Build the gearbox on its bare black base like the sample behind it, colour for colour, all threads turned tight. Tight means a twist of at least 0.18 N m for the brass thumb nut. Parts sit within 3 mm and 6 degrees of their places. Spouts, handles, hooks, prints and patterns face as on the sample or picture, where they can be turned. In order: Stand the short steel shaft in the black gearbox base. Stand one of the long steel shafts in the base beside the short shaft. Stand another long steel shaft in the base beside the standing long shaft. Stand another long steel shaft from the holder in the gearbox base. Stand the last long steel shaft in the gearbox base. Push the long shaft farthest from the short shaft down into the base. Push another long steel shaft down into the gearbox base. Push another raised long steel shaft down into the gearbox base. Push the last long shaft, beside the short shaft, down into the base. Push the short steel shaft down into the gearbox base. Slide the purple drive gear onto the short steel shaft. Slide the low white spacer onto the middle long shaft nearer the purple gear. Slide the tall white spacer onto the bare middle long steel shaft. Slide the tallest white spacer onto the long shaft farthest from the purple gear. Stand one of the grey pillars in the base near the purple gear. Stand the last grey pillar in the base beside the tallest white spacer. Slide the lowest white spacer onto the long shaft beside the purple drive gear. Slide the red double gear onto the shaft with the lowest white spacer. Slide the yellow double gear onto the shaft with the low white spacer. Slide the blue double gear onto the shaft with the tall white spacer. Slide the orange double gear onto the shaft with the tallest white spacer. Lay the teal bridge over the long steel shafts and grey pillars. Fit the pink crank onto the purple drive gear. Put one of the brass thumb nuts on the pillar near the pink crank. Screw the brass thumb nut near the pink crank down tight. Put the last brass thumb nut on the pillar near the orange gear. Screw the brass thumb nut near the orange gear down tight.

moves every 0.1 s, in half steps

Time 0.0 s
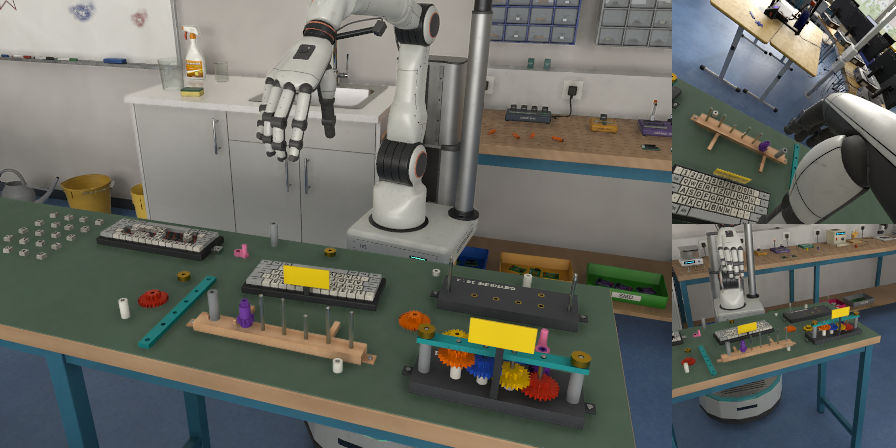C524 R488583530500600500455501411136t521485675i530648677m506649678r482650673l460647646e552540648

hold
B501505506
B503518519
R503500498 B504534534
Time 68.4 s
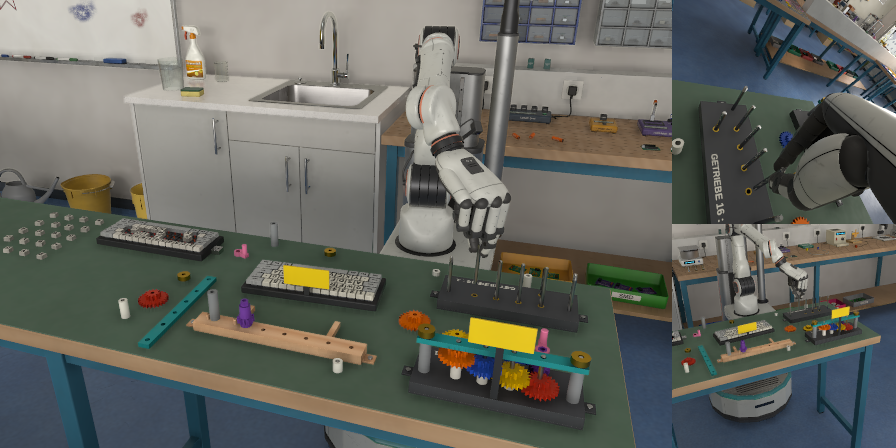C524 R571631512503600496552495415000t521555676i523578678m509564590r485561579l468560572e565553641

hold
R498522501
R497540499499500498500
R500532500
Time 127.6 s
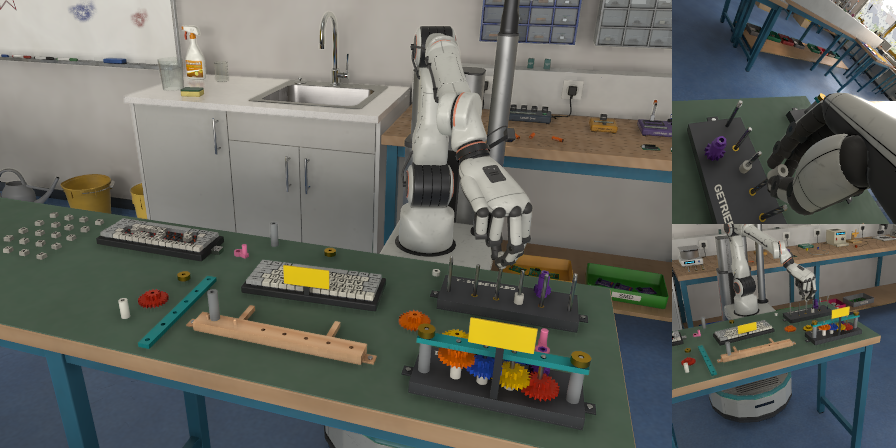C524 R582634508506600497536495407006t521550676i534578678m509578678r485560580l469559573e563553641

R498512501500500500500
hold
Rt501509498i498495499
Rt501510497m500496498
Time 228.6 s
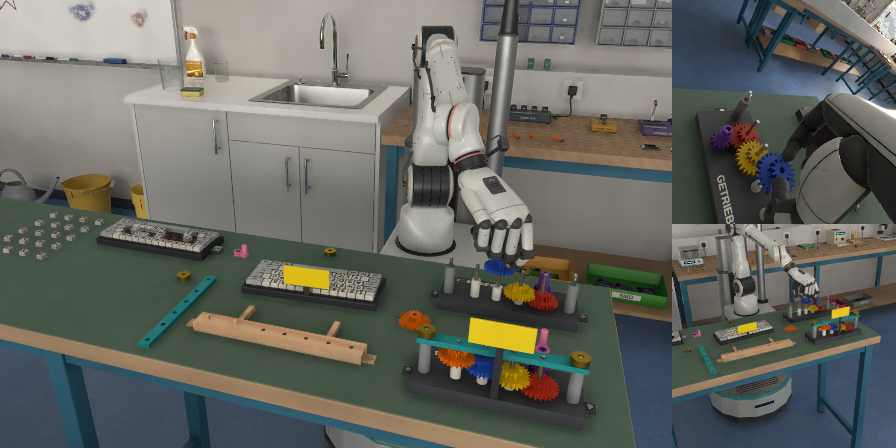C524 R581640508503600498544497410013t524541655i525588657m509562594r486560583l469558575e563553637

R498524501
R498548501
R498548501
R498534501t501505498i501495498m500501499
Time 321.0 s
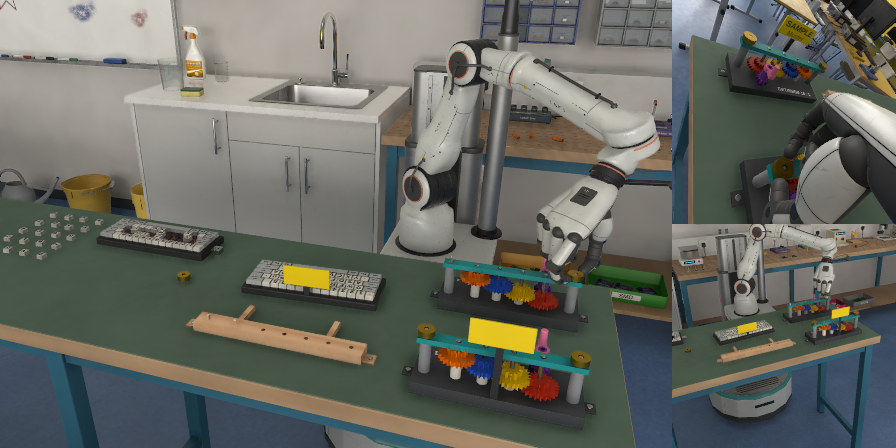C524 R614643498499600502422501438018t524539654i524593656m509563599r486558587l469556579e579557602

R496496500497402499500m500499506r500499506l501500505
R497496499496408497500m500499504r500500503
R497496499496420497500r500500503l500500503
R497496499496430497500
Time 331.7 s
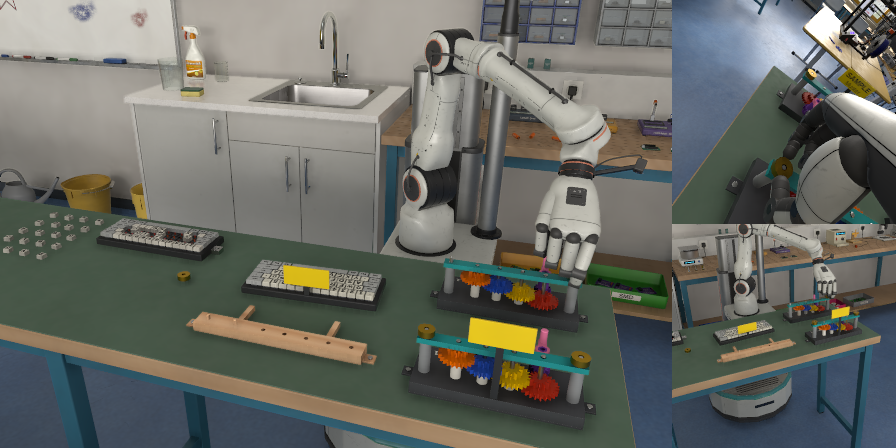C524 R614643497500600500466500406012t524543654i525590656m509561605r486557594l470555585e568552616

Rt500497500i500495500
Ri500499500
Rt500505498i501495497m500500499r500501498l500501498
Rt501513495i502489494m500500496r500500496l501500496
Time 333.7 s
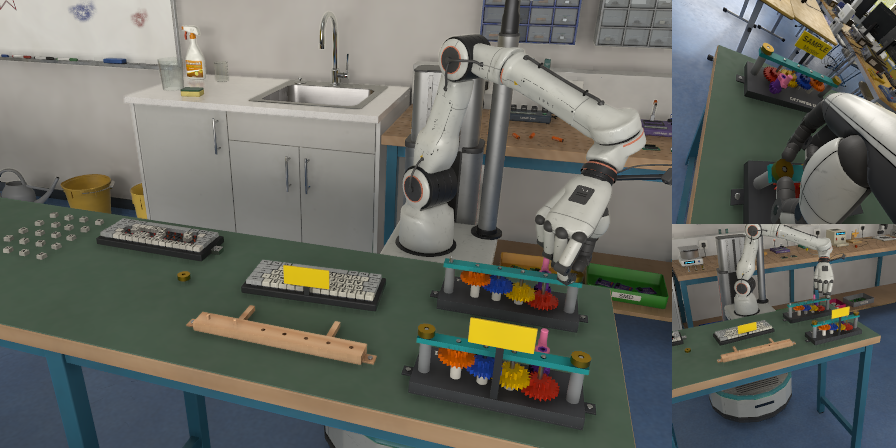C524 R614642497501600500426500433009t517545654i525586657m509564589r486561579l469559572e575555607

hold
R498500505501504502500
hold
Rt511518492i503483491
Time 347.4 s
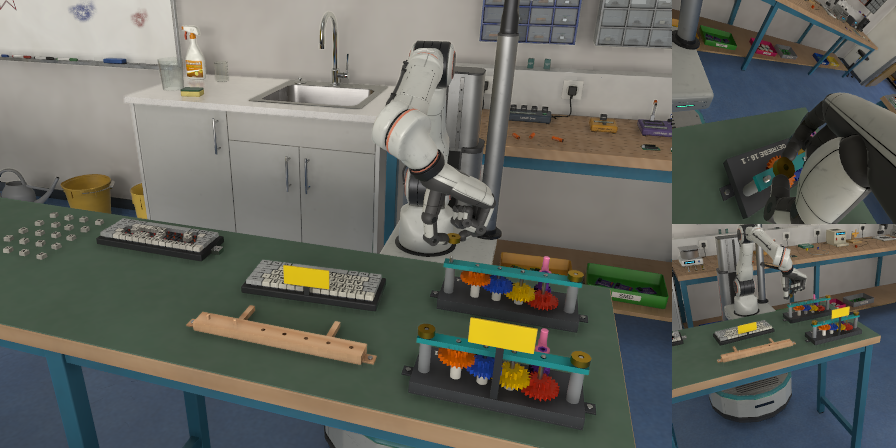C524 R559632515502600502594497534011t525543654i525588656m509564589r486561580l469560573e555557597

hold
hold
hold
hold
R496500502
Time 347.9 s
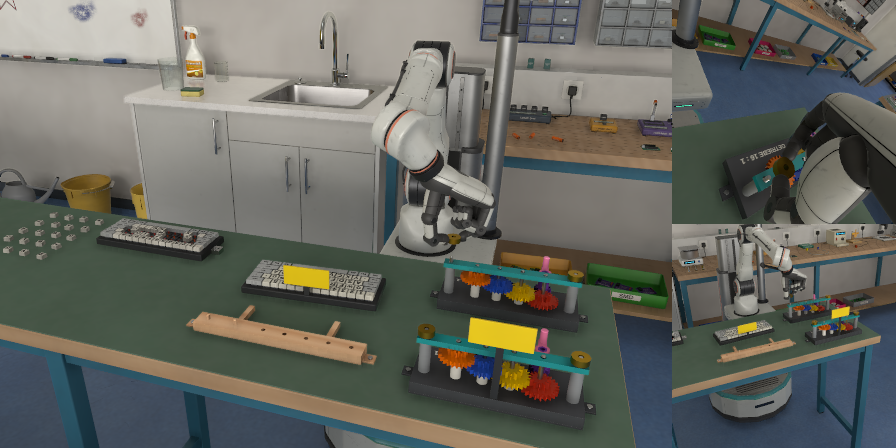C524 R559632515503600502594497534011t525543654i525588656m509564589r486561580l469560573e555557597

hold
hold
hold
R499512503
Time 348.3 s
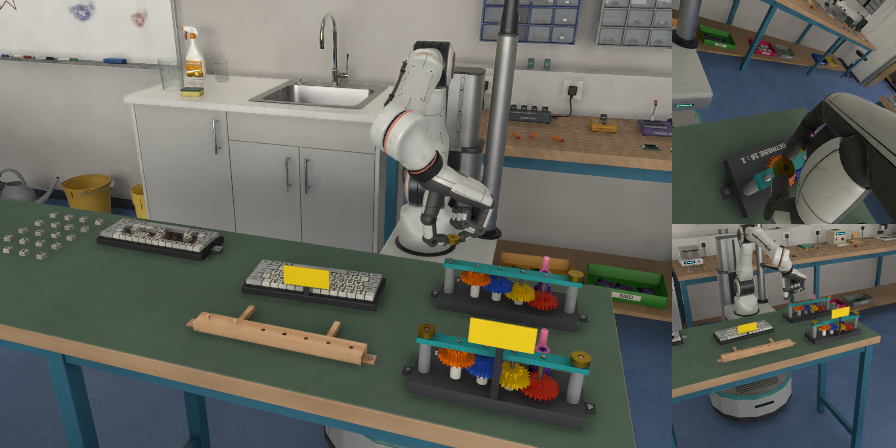C524 R559633515503600502594497534011t525543654i525588656m509564589r486561580l469560573e555557597

R499528503499500498500
R499530503
R499522503
R501510502
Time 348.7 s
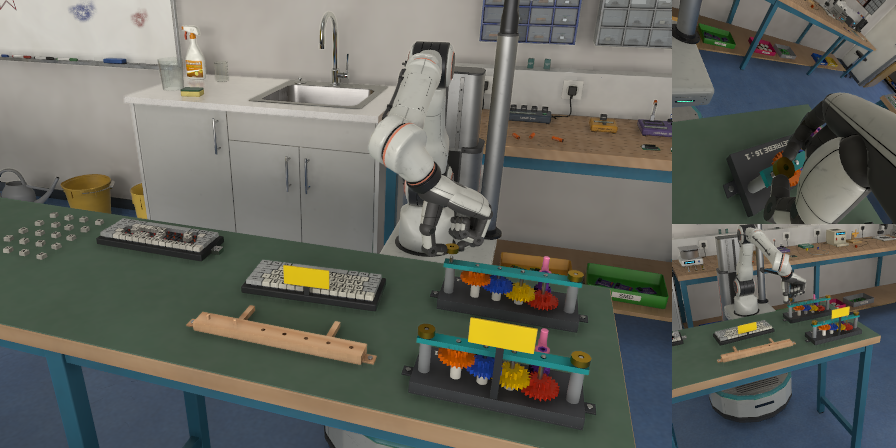C524 R559638515504600502594496534011t525543654i525588656m509564589r486561580l469560573e554557596

hold
R499498503
hold
R499500503
R499508503
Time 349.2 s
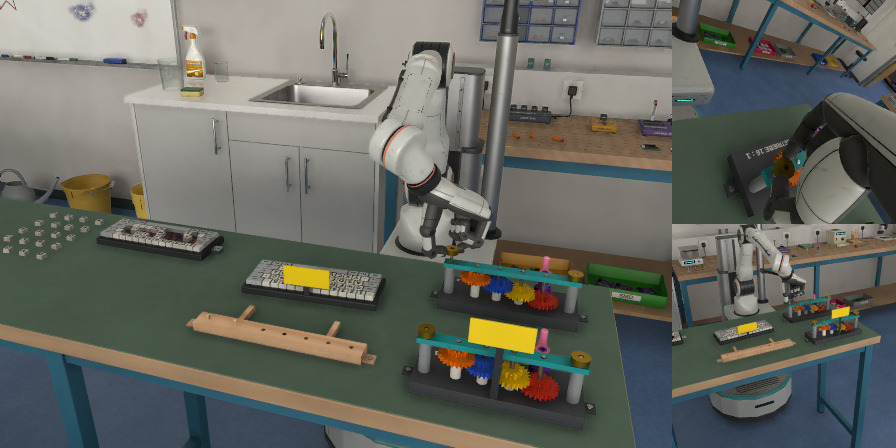C524 R559639515504600502594496534011t525543654i525588656m509564589r486561580l469560573e554557596

R498514501502498499500t502509497
hold
hold
R499498503
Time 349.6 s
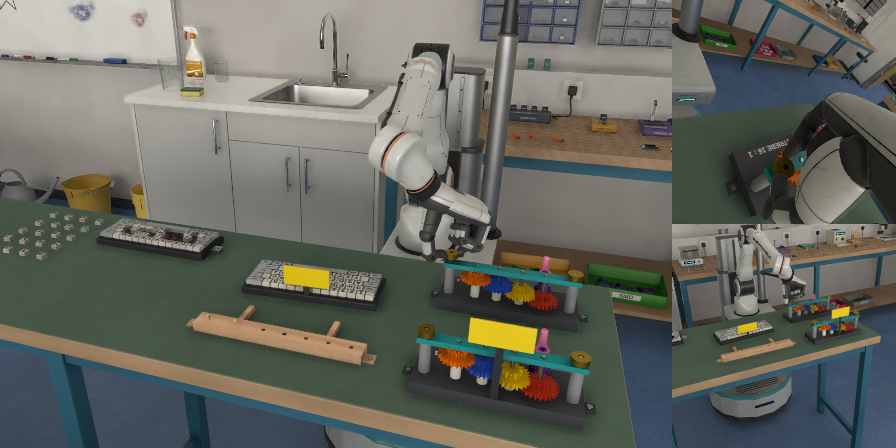C524 R559641515504600503594495534011t526544654i525588656m509564589r486561580l469560573e554558595

hold
hold
R499502503
R499506503
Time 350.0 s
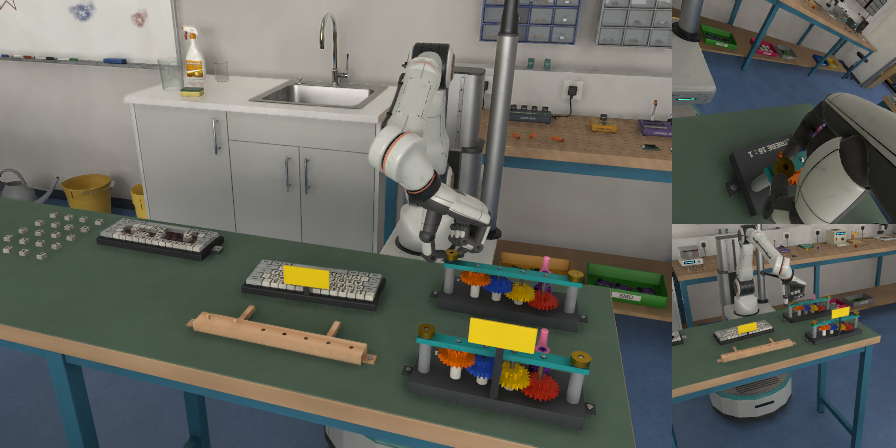C524 R559642515504600503594495534011t526544654i525588656m509564589r486561580l469560573e554558595

R499506503
hold
hold
R499498503497514504500
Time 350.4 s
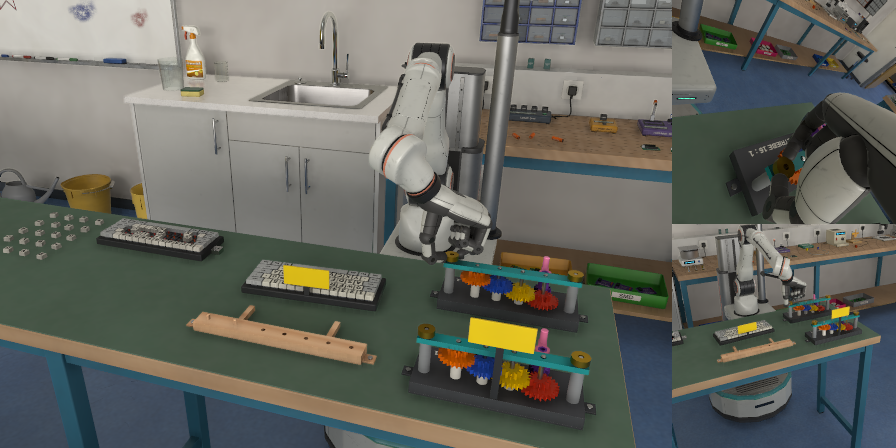C524 R559642515504600503594496533011t526544654i525588656m509564589r486561580l469560573e554558595

R499498503495532509500
R499498503496562506500
R497498504496588502500
R496498504496600500500
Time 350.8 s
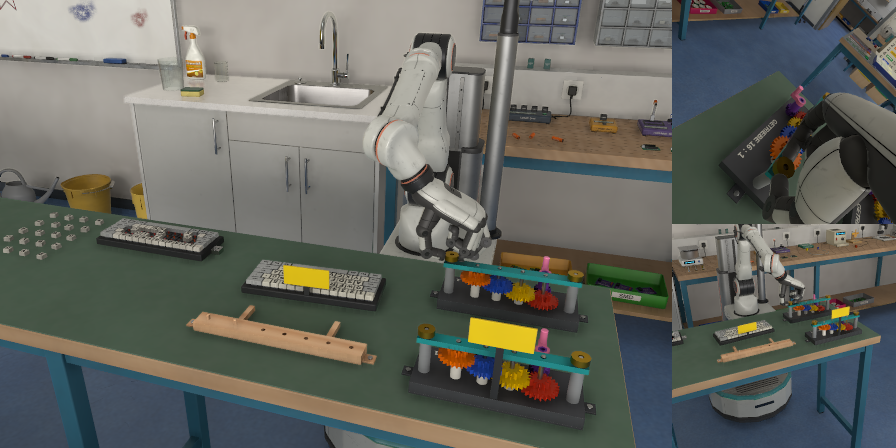C524 R559642515500600501598500482011t526544654i525588656m509564589r486561580l469560573e557554608

R496498504496598500500
R496498504497590499500
R497498504496580500500
R497498504496576502500
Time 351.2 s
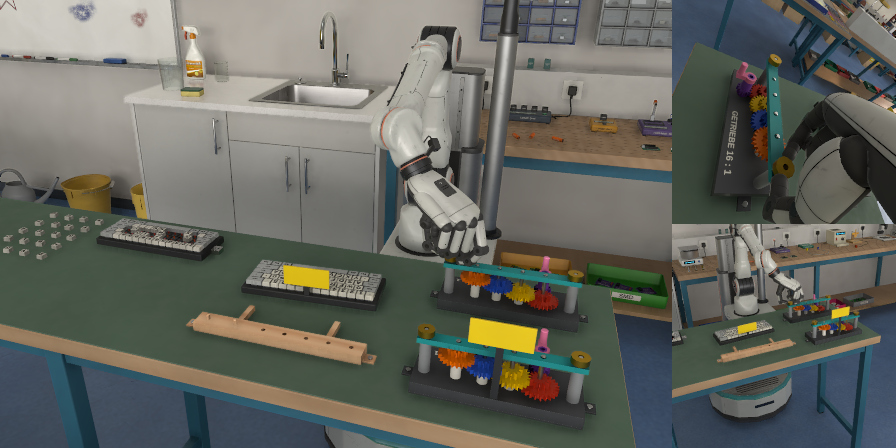C524 R558642515501600501567501426011t526544654i525588656m509564589r486561580l469560573e563552628

R497498504496568502500
R497498504496556502500t500508497i502491496
R498498505498550501500
R498500505498548501500
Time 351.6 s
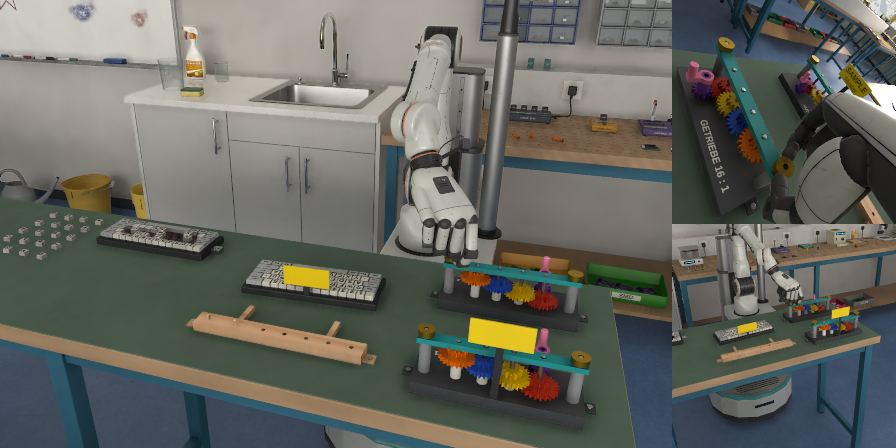C524 R558642515501600501531501405011t526544654i525588656m509564589r486561580l469560573e567553641

R497500504498548501500
R499498503499544503500
R500500504499542503500
R500500504498542501500
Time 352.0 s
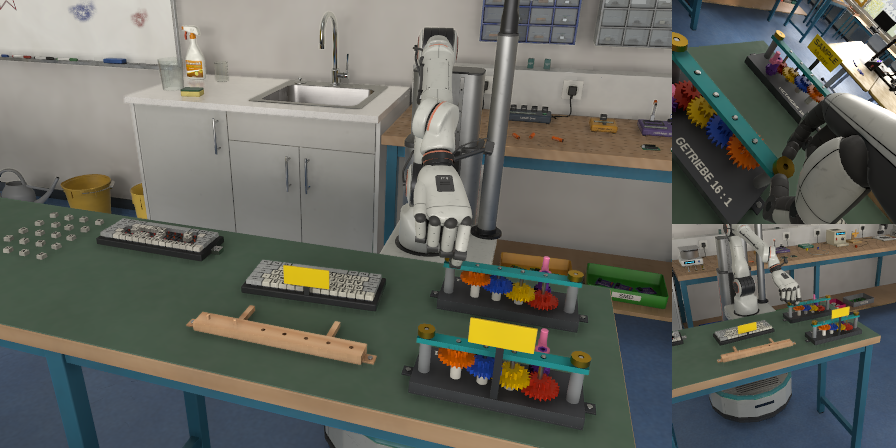C524 R558642516500600500497500400011t526544654i526588656m509564589r486561580l469560573e566555649

R499500503498542501500
R499500503501542502500
R500500504501544502500
R500500504500546500500
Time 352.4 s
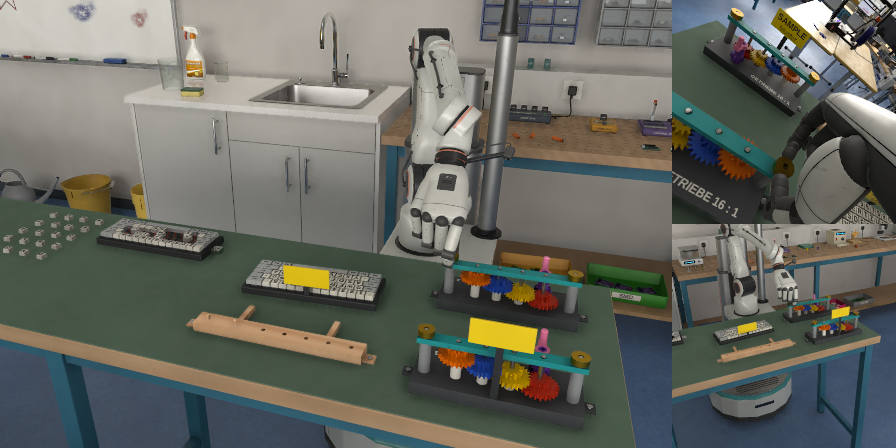C524 R558642516501600500465500406011t526544654i526588656m509564589r486561580l469560573e563556651

R499500503500548500500
R499500503501548502500
R500500504501556502500
R500500504503572501500
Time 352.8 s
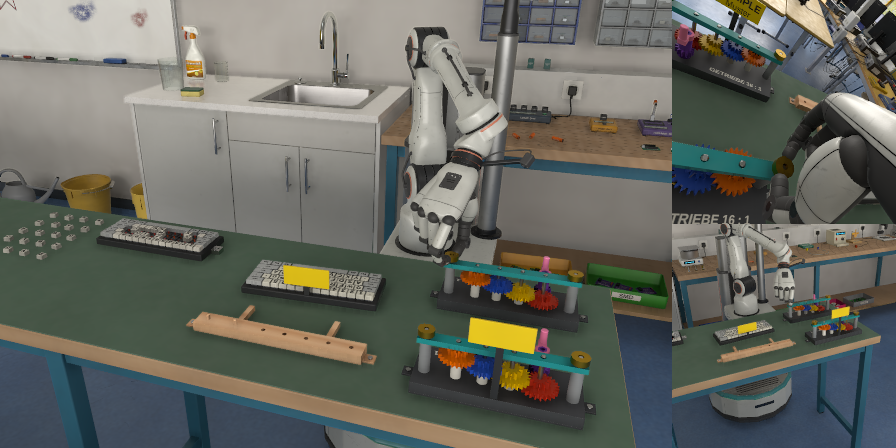C524 R558642516501600499430500428011t526544654i526588656m509564589r486561580l469560573e559554646

R500500504503586501500
R502500504503594501500
R502500504503600501500
R501500502502606499500
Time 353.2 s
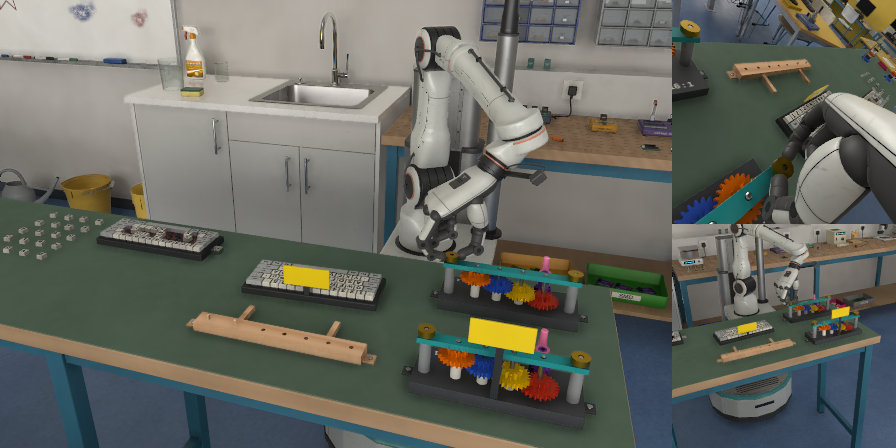C524 R558642517500600499400500493011t526543654i526587656m509564589r486561580l469560573e562552625

R501500502504608498500
R503500501504608498500
R503500501504608498500
R500500500503606496500
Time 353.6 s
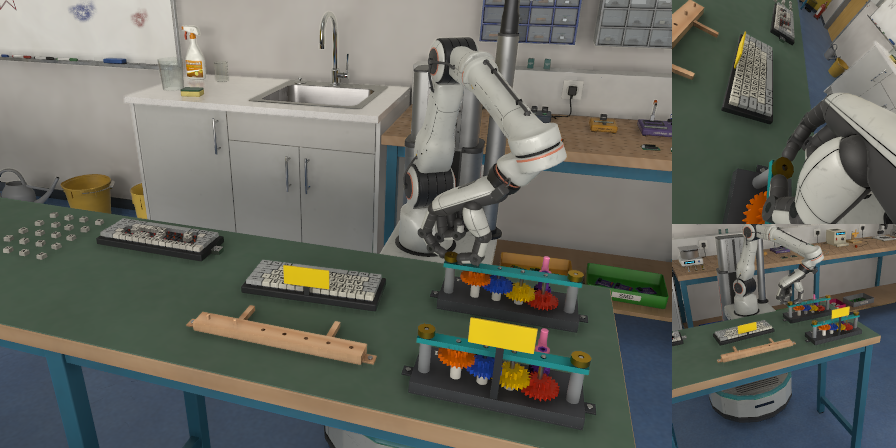C524 R559642517499600499427500569011t526543654i526587656m509564589r486561580l469560573e568555601

R500500500503608496500
R500498500503608496500
R499500498500602496500t500510496i501493497
R498498501500564496500
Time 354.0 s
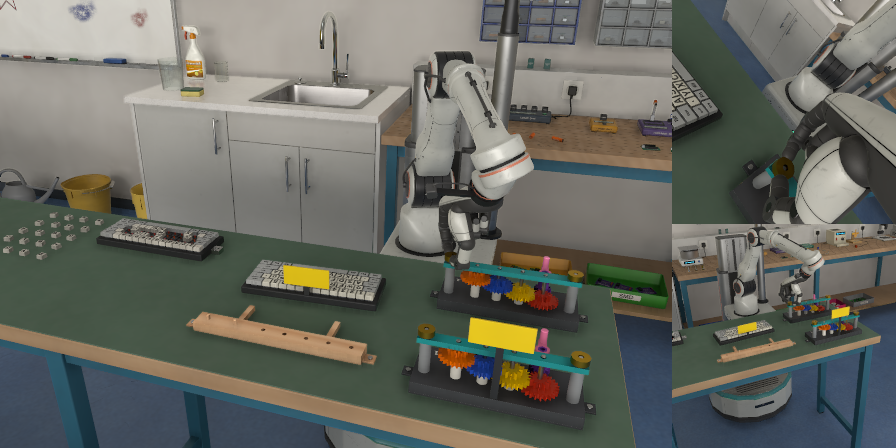C524 R559643516499600500496500600011t525543654i526587656m509564589r486561580l469560573e564561586

R498498501500524496500
hold
hold
R497498504499494498500t500508498i501494498
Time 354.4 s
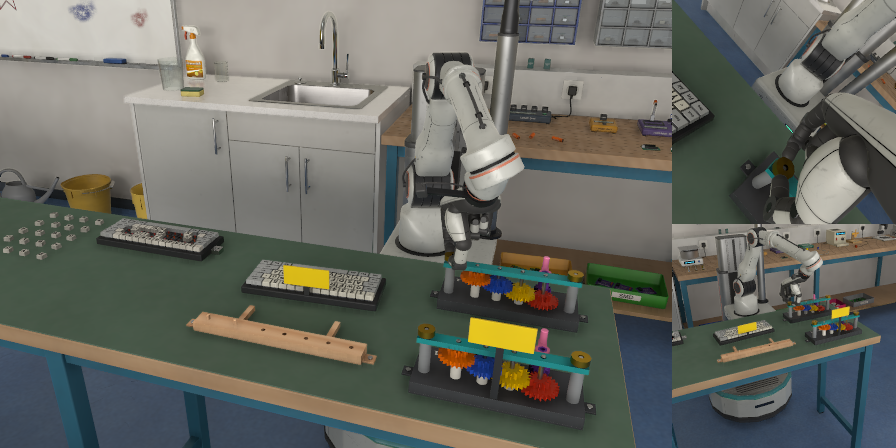C524 R560643516500600500500500600011t525543654i525587656m509564589r486561580l469560573e563561585

R497498504500492500500t500503499i500497499
R499498503500490500500t500499500i500501500
R497498504499482498500
R497500504497448499500t500498500i500502500
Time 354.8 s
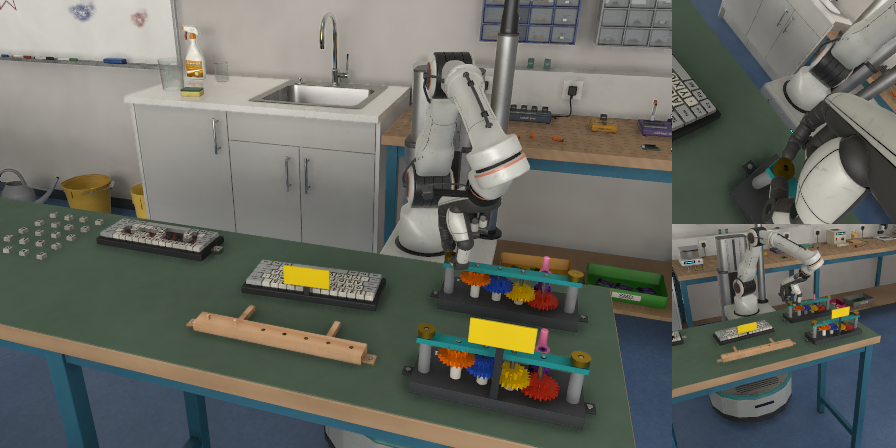C524 R559643516500600500486500599014t525541654i525588656m509564589r486561580l469560573e564561586

R498500505498412501500t500498500i500502500
R498498505499394503500t500497500i500503500
R496496504501390502500t499499500i499503500m500499505r500499502l500499502
R496496504500390500500
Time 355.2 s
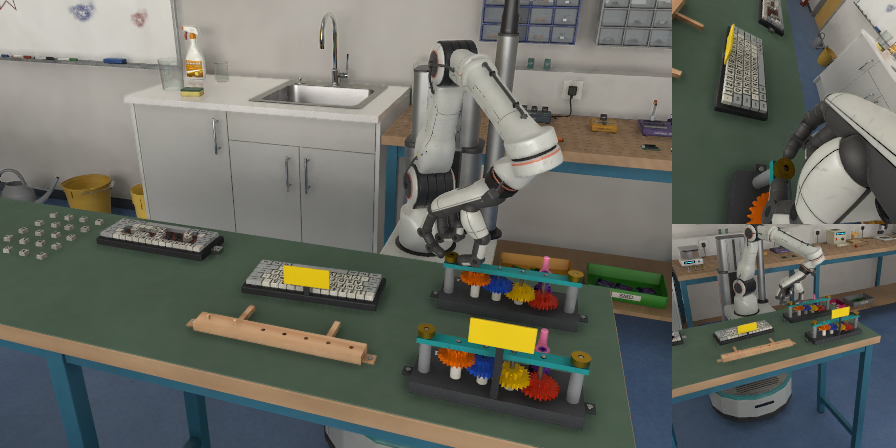C524 R559643517501600501420500560017t525539654i525592656m509563592r486561581l469559574e568556598

R496496504498390501500m500499508r500500505l500500504
R495496503496390502500i500501500m500500508r500500506l501498506
R496496500498390501500m500500508r500500506l501499505
R496498500498394501500m500499505r500499503
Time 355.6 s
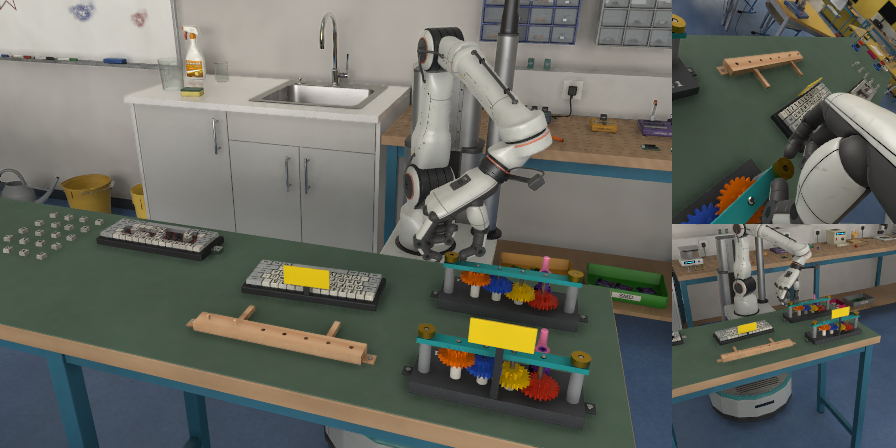C524 R558643517500600502402501481017t524539654i524593656m509562602r486560588l469557580e564552621

R498498501496396500500m500500503r500500503l500500502
R498496501496406500500m500500502r500500503l500500502
R497496499496418500500m500500502r500499503l500500502
R497498499497426499500l501499502
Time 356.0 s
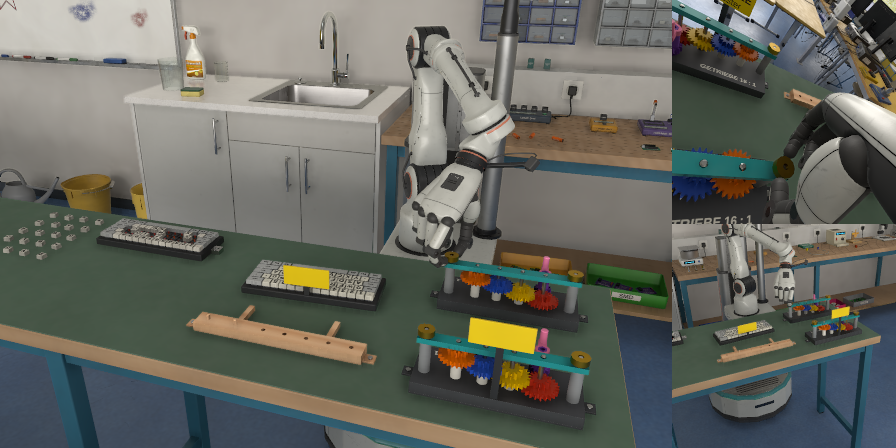C524 R558643516500600502435501424017t524539654i524593656m509562604r486559591l469557582e559554642

R498498501497438499500m500500501r500499501
R497496499496450497500r500499501
R499496498496456497500r500499501l501499501
R499498498497458499500r500499501
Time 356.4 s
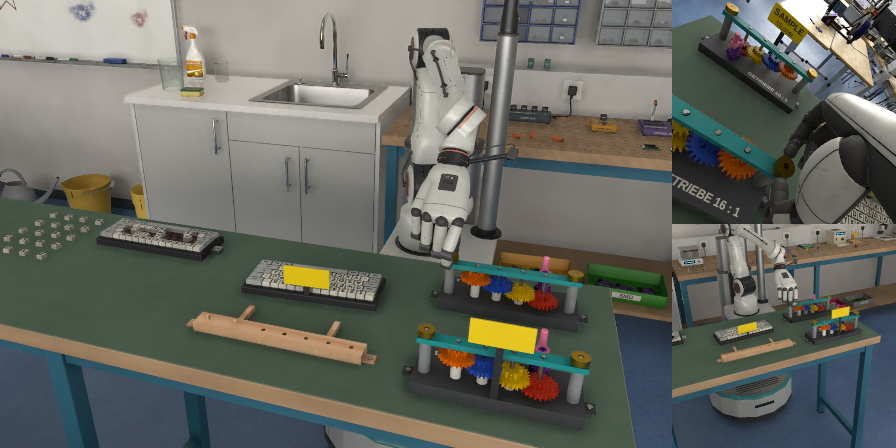C524 R558642516500600501469501405017t524539654i524593656m509562605r486558593l470556584e562555650

R497498499497458499500r500499501
R497498499497458499500r500499501l500500501
R497498499497458499500
R499498498499458498500
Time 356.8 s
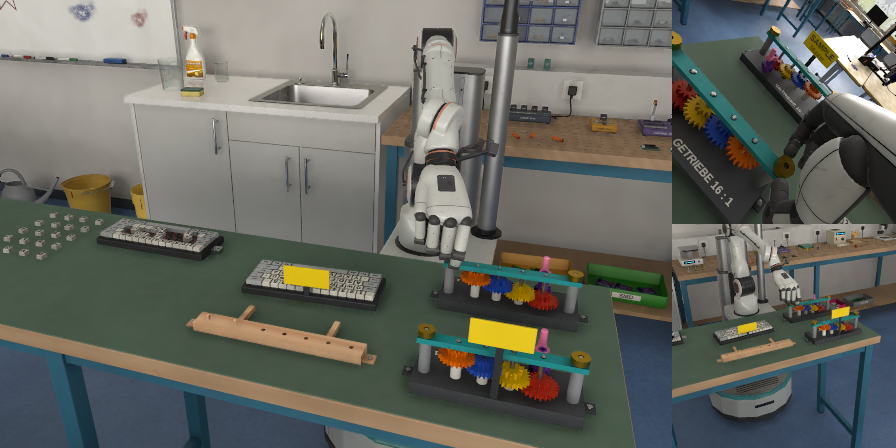C524 R558643516499600501501501400017t524539654i524593656m509562605r486557594l470556585e565555650

R499498498499458498500
R499498498499460498500
R499498498501456497500
R499498498501450497500
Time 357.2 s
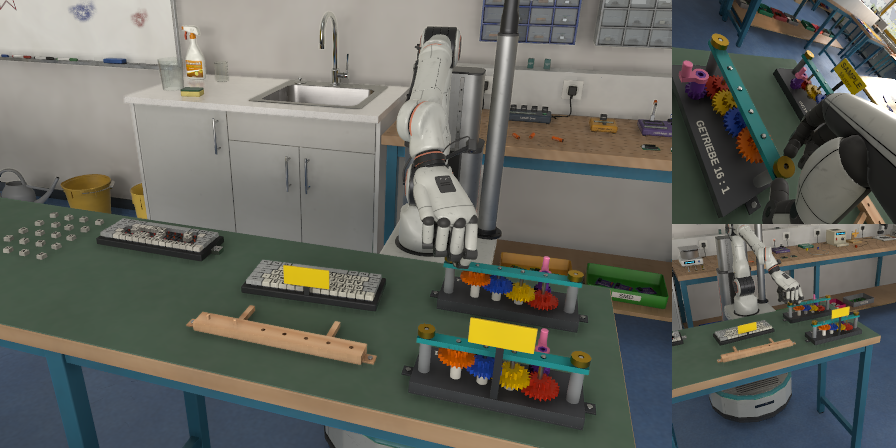C524 R558642516499600501534501406017t524539654i524593656m509562605r486557594l470556585e567554644

R499498498499448498500
R501498497499448498500
R501500497501440497500
R502500499501430497500
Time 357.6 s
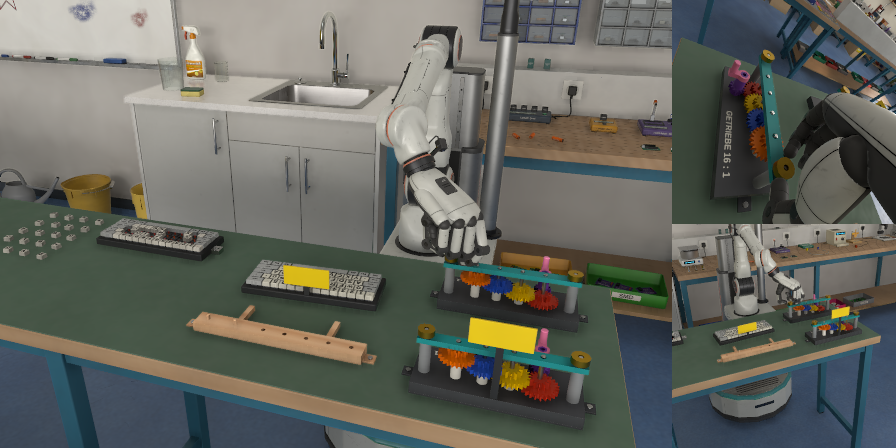C524 R558642515499600499571500430017t524539654i524593656m509562605r486557594l470556585e565552632

R500500500502424499500
R500500500504414498500
R502500499504404498500
R502502499504400500500
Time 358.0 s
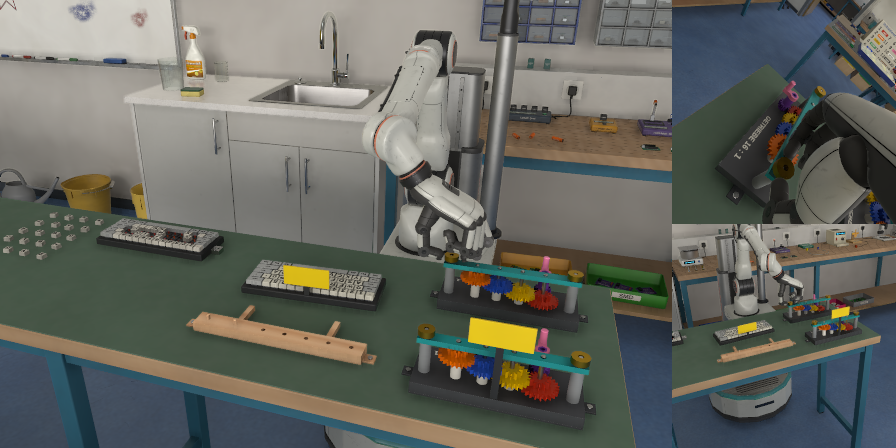C524 R559642515500600498600500490017t524539654i524593656m509562605r486557594l470556585e558553613

R503500501504402500500
R503500501504426500500
R501500502504466500500
R499500503504492500500
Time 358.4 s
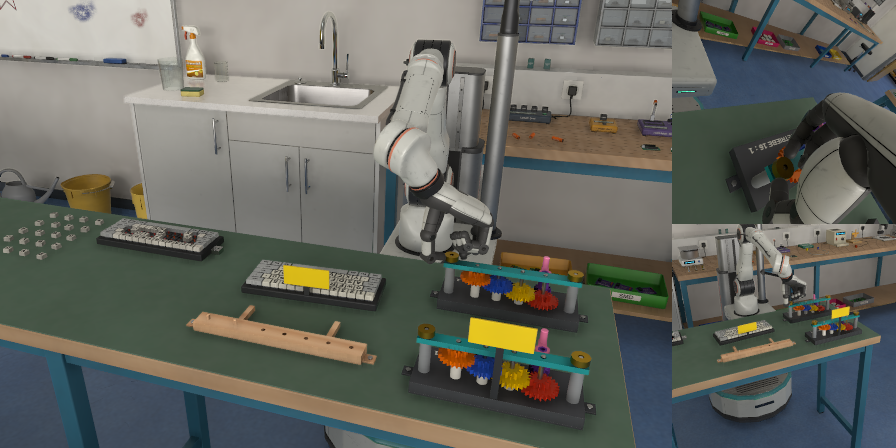C524 R559642515500600499594500533017t524539654i524593656m509562605r486557594l470556585e555556598

hold
hold
Rt500505500i500495500
hold
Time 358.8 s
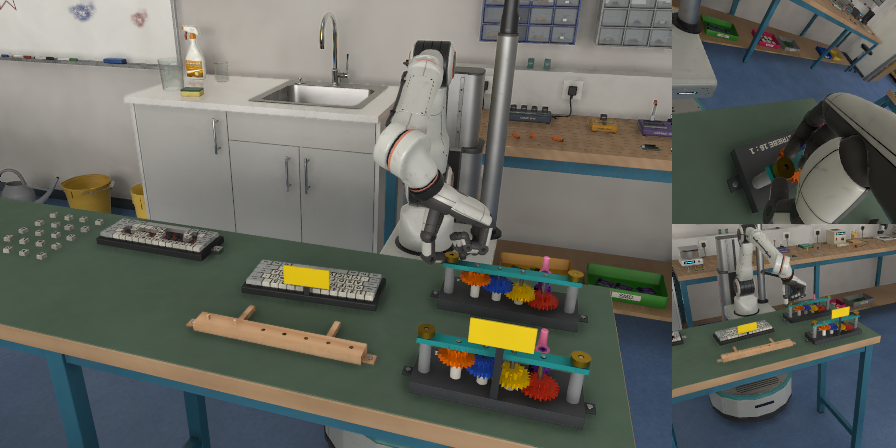C524 R559643515500600500594500533013t524542654i524591656m509562605r486557594l470556585e555557598

Rt500504500i501495500
Rt500498500i501495500
Rt500499499i500499499
Rt500503498i500496498m500500498r500501497l501500498
Rt500508497i501493496m500500495r500500496l501500496
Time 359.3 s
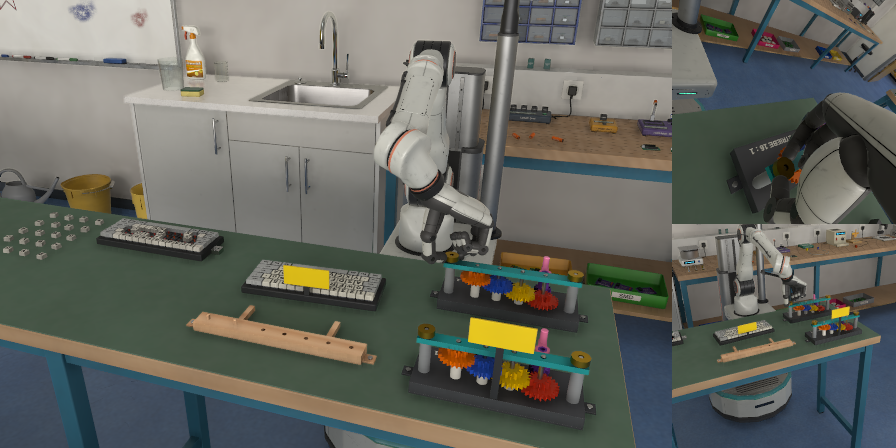C524 R559643515500600500594500533011t524543654i525588656m509562604r486557592l470556584e555557598

R499498503t501508497i502492496r500500496
Rt501509497i502490496m500500495r500500496l501501496
Rt501509498m500500496r500500496l501501496
R499498503500522500500i501491497m500500496r500500496
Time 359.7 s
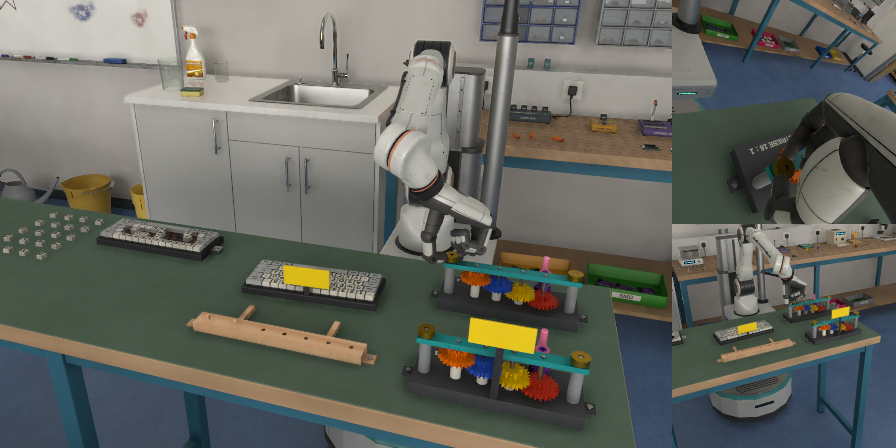C524 R559643515500600500595500531009t524544654i526586656m509562597r486557587l470557578e555557598

R496498502500560500500m500500496r499501496l500501497
R496498502500588500500t501509497m500500496r499501496l500501497
R495498503497598499500m500500496r500501496l500501497
R495498503496596500500m500501496r500501497l500501497
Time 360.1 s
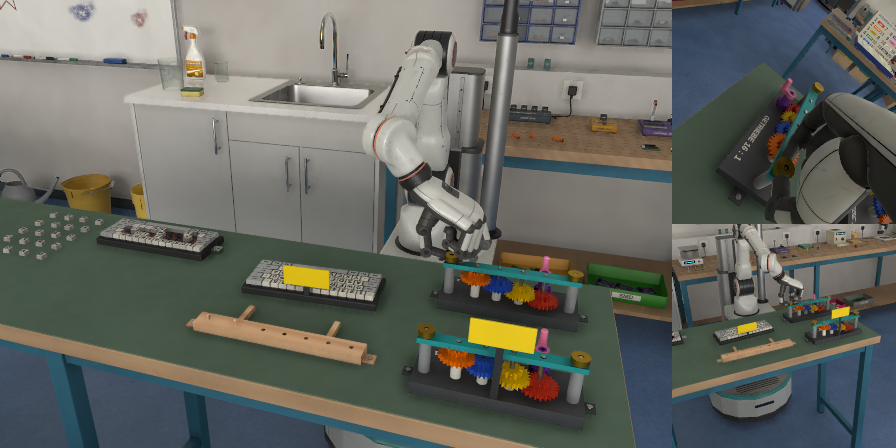C524 R559643515500600502595501468009t524544654i525587656m509562592r486558582l470558574e558553612

R496498504496590500500
R496498504496586500500m500502498r499502498l500501498
R497498504496578502500
R497498504496568502500
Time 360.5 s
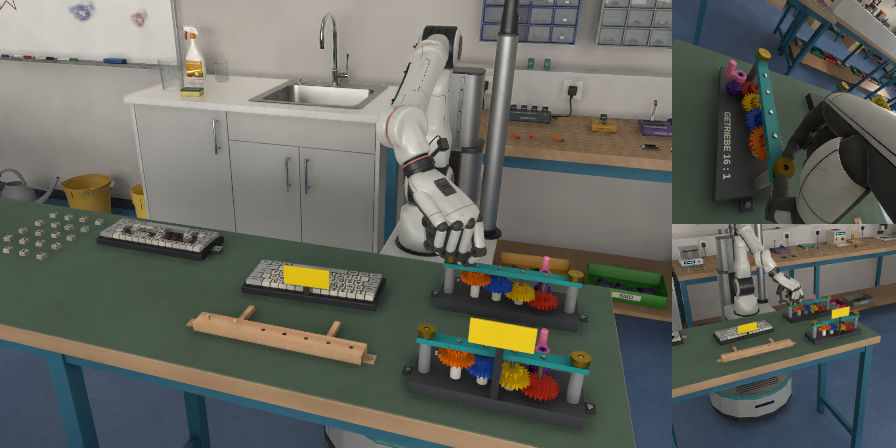C524 R558642515500600502559501419010t524544654i525587656m509564589r486560580l469559572e565552632

R497498504496560502500r500502499
R497498504498556501500
R497500504498548501500
R497500504498544501500
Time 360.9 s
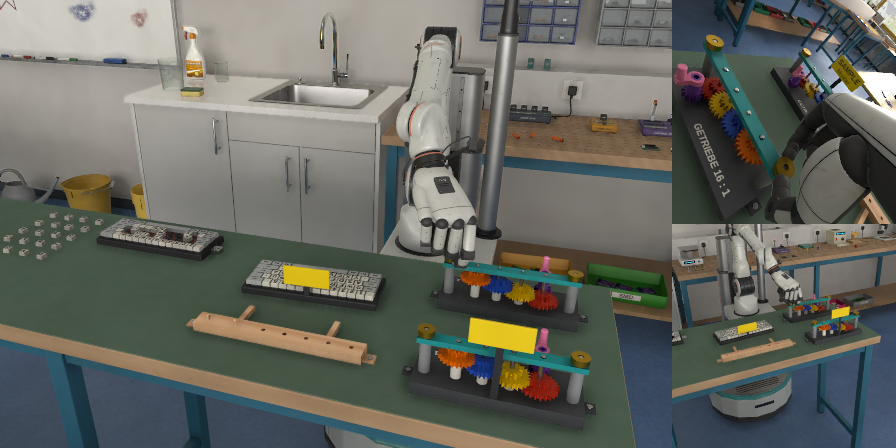C524 R558642515501600501522501403010t524544654i525587656m509564589r486561579l469559572e567554644

R497498504498542501500
R498500505499542503500
R498500505499542503500
R497500504498542501500
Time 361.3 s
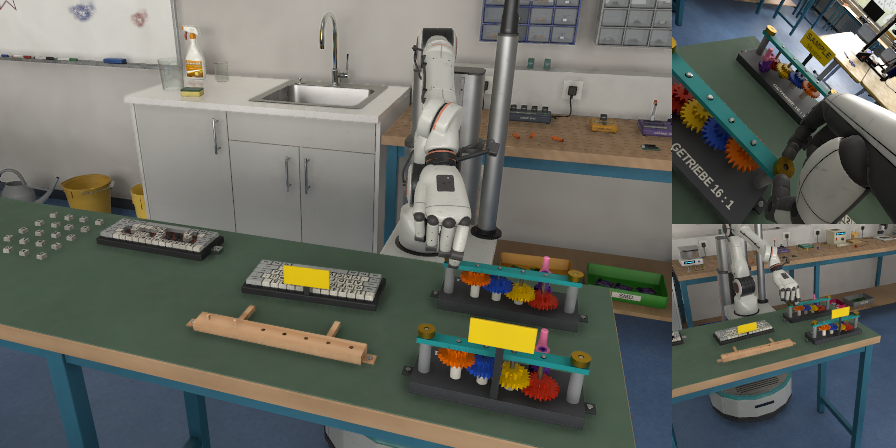C524 R558642516501600500490500401010t524544654i525587657m509564589r486561579l469559572e565555650

R497500504500542500500
R498500505501540502500
R498500505501540502500
R498500505501548502500
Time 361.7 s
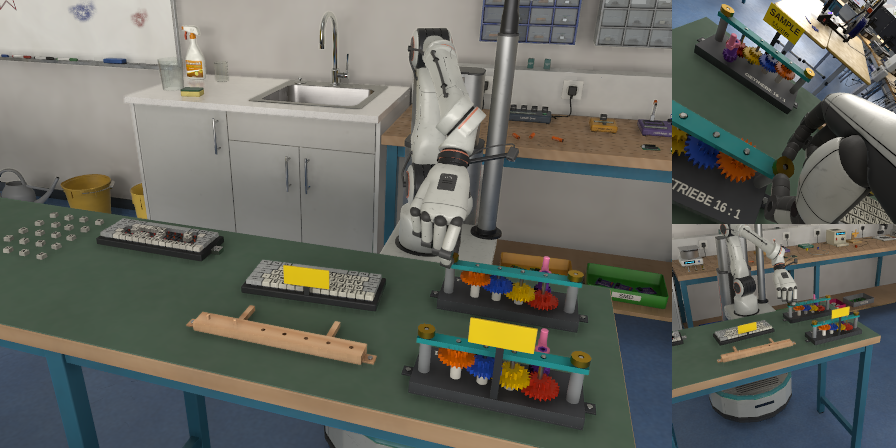C524 R558642516501600500459500409010t525545654i525587657m509564589r486561579l469559572e562555650

R500500504501556502500
R499500503501558502500
R498500505501566502500
R500500504502584499500
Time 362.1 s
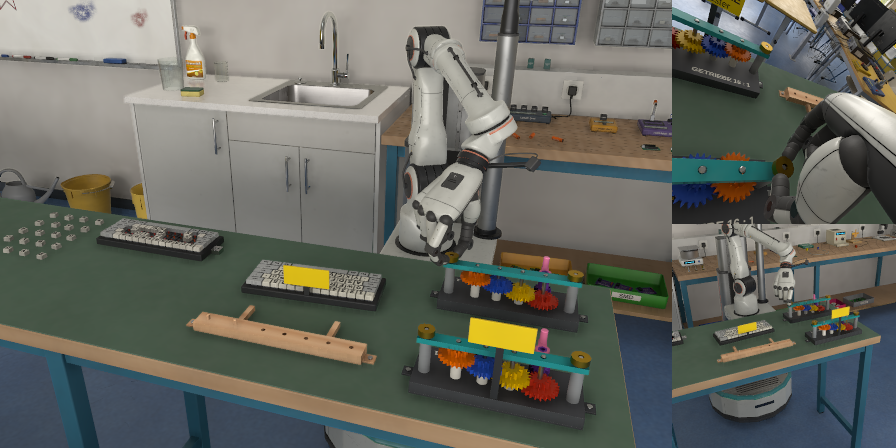C524 R558642517500600499421500439010t525544654i525587657m509564589r486561579l469559572e559554642

R500500504502598499500
R500500504503602501500
R502500504504600500500
R502500504504600498500
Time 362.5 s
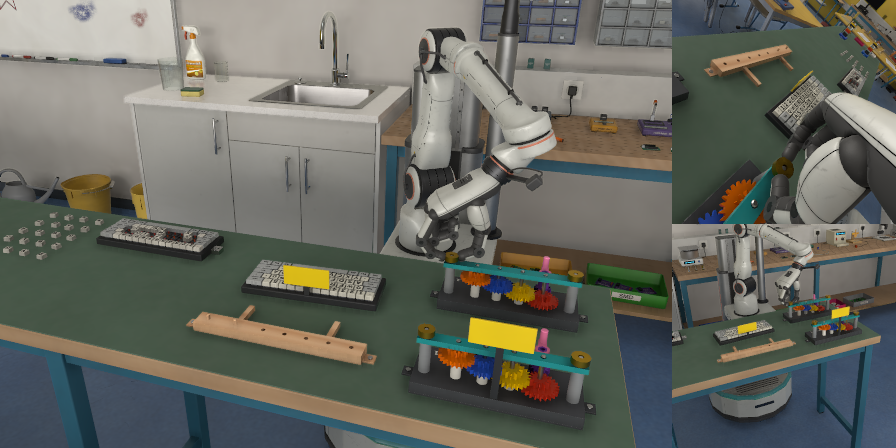C524 R558642517500600499401500511010t525544654i525586656m509564589r486561579l469559572e564552619

R502500504504602498500
R501500502504604498500
R501500502503602496500
R501498502501600497500
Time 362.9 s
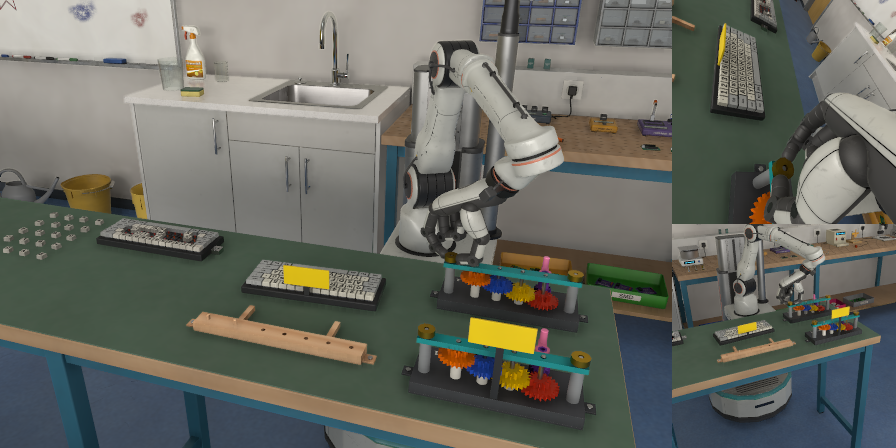C524 R559643517499600499438500578011t524543655i525586656m509564589r486561579l469559572e568557597

R501498502501602497500
R500498500501602497500
R500498500500584496500
R499498503500540496500
